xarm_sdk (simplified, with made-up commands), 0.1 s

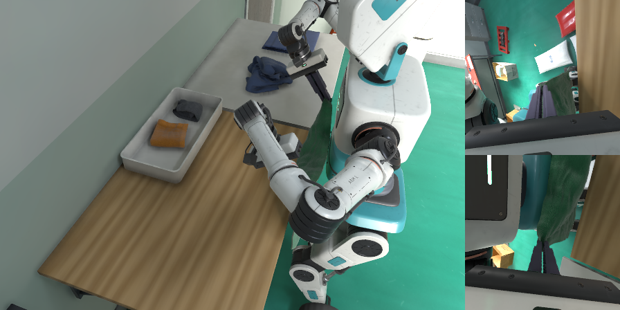R 182 -159 1046, -61 4 -79, 79 -5 -61, 4. L 209 284 1045, -61 4 -79, 79 -5 -61, 4. Base. Camera 242 941 1788, 17 -69 -70, -96 -26 3
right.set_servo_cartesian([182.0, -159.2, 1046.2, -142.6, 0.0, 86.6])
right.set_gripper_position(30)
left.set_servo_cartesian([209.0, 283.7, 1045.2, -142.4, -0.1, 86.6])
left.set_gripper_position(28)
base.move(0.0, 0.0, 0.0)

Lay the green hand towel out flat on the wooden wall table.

right.set_servo_cartesian([178.6, -162.0, 994.2, -142.7, 0.0, 86.5])
right.set_gripper_position(0)
left.set_servo_cartesian([205.9, 286.2, 993.7, -142.6, 0.1, 86.6])
left.set_gripper_position(0)
